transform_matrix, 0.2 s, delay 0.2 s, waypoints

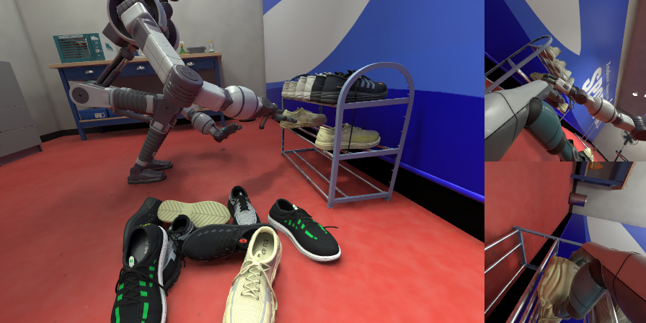R 892 -124 292, 93 4 -37, -2 100 7, 70, tips 23 14 153, 31 105 155, 6 104 155. L 524 44 223, -18 -98 5, -91 15 -38, 119, tips 21 13 152, 30 -130 154, 6 -130 154. Camera 488 -1363 501, 8 94 -33, 99 -11 -8
right matrix: -0.375 -0.020 0.927 0.892 0.057 0.997 0.045 -0.124 -0.925 0.069 -0.373 0.292; gripper: 0.070; thumb: 0.023 0.014 0.153; index: 0.031 0.105 0.155; middle: 0.006 0.104 0.155
left matrix: -0.365 -0.914 -0.177 0.524 0.111 0.146 -0.983 0.044 0.924 -0.379 0.048 0.223; gripper: 0.119; thumb: 0.021 0.013 0.152; index: 0.030 -0.130 0.154; middle: 0.006 -0.130 0.154

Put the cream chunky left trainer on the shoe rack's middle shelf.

right matrix: -0.390 -0.013 0.921 0.921 0.043 0.999 0.033 -0.122 -0.920 0.053 -0.389 0.288; gripper: 0.055; thumb: 0.021 0.044 0.148; index: 0.030 0.084 0.153; middle: 0.006 0.093 0.153
left matrix: -0.367 -0.913 -0.176 0.524 0.109 0.146 -0.983 0.044 0.924 -0.380 0.046 0.223
